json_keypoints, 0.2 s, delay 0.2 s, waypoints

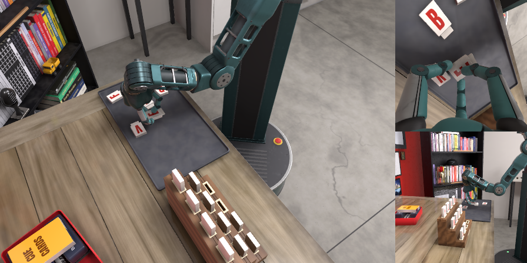R 266 -349 807, -19 22 -96, 40 91 13, 28, tips 0 -29 152, 8 5 145, -26 15 152. Base. Camera 920 -97 1587, -60 -9 -79, -13 99 -1
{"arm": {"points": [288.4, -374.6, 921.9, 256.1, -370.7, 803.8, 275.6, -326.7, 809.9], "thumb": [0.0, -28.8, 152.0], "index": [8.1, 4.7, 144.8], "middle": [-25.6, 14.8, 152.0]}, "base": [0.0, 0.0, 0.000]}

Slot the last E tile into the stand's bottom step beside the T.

{"arm": {"points": [347.5, -257.1, 941.9, 337.8, -283.5, 824.4, 349.8, -258.4, 821.1], "thumb": [0.0, -2.7, 140.0], "index": [-2.0, -0.9, 137.7], "middle": [6.5, -3.3, 133.0]}, "base": [-0.4, 0.0, 0.000]}
